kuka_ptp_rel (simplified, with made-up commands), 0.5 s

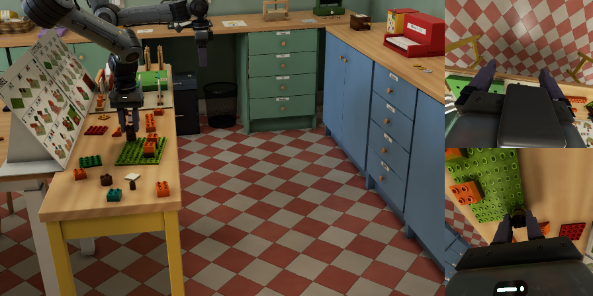R joints 16 63 -67 112 -53 -41 34, 236 -309 810, 0 0 -100, -99 12 0, 30. L joints 12 -2 -10 88 3 -100 8, 495 171 894, 0 0 -100, 0 -100 0, 94. Torso joints 553. Base. Camera 416 -1845 1389, 6 91 -40, 100 -9 -4

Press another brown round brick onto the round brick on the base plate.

R: PTP_REL {A1 -0.61, A2 -1.28, A3 -0.54, A4 -2.46, A5 2.28, A6 0.04, A7 -2.34}
R: GRIP(21.5)
L: PTP_REL {A1 -0.01, A2 0.06, A3 0.07, A4 0.06, A5 -0.02, A6 -0.05, A7 -0.06}
